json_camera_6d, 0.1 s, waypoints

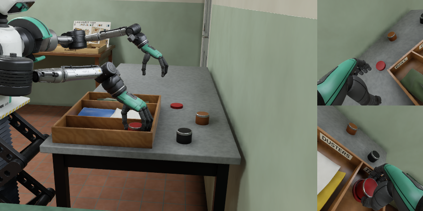R -80 75 1138, -3 95 31, 100 5 -6, 51, tips 15 13 124, 21 79 126, 4 79 125, -12 73 122, -27 75 109. L -23 -153 1517, -3 95 31, -98 -8 18, 76, tips 15 -1 124, 21 -92 126, 4 -92 125, -13 -92 121, -27 -93 108. Base. Camera 1325, 3 -95 -32
{"right": {"position": [-0.080, 0.075, 1.138], "rotation": [0.067, -0.311, 0.948, 0.997, 0.046, -0.056], "gripper": 0.051, "thumb": [0.015, 0.013, 0.124], "index": [0.021, 0.079, 0.126], "middle": [0.004, 0.079, 0.125], "ring": [-0.012, 0.073, 0.122], "little": [-0.027, 0.075, 0.109]}, "left": {"position": [-0.023, -0.153, 1.517], "rotation": [-0.198, 0.294, -0.935, -0.980, -0.085, 0.180], "gripper": 0.076, "thumb": [0.015, -0.001, 0.124], "index": [0.021, -0.092, 0.126], "middle": [0.004, -0.092, 0.125], "ring": [-0.013, -0.092, 0.121], "little": [-0.027, -0.093, 0.108]}, "base": [0.000, 0.000, 0.000]}

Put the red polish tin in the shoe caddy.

{"right": {"position": [-0.080, 0.082, 1.140], "rotation": [0.067, -0.317, 0.946, 0.998, 0.042, -0.057], "gripper": 0.035, "thumb": [0.015, 0.019, 0.124], "index": [0.020, 0.076, 0.125], "middle": [0.004, 0.077, 0.125], "ring": [-0.012, 0.073, 0.122], "little": [-0.027, 0.075, 0.109]}, "left": {"position": [-0.023, -0.152, 1.516], "rotation": [-0.212, 0.293, -0.932, -0.977, -0.089, 0.194], "gripper": 0.075, "thumb": [0.015, -0.001, 0.124], "index": [0.021, -0.092, 0.126], "middle": [0.004, -0.093, 0.125], "ring": [-0.013, -0.092, 0.121], "little": [-0.027, -0.094, 0.108]}, "base": [0.000, 0.000, 0.000]}
